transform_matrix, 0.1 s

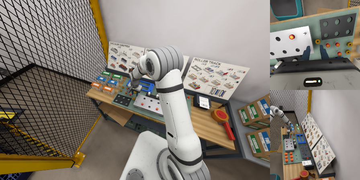R 419 405 901, -1 0 -100, -3 100 0, 33. Base. Camera -9 185 1573, 55 28 -79, 46 -89 0
matrix: -1.000 -0.026 -0.007 0.419 -0.026 1.000 -0.004 0.405 0.007 -0.004 -1.000 0.901; gripper: 0.033
base: 0.000 0.000 0.000

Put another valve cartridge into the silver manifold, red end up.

matrix: -0.999 -0.041 -0.005 0.436 -0.041 0.999 -0.002 0.448 0.005 -0.002 -1.000 0.883
